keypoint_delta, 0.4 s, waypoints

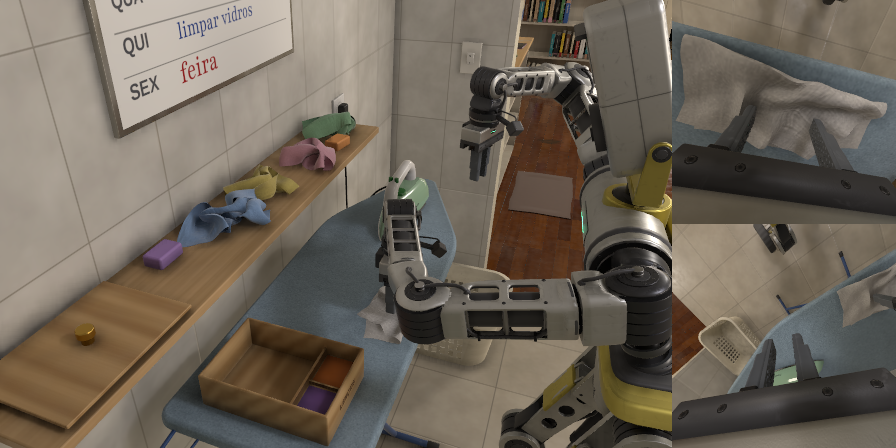R 317 541 1161, 0 100 0, -68 1 -74, 22. L 117 748 971, 0 100 0, -38 0 -92, 68. Base. Camera 1653, -1 50 87, 100 2 0

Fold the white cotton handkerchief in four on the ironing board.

R500500500 L513485494501499498502500497
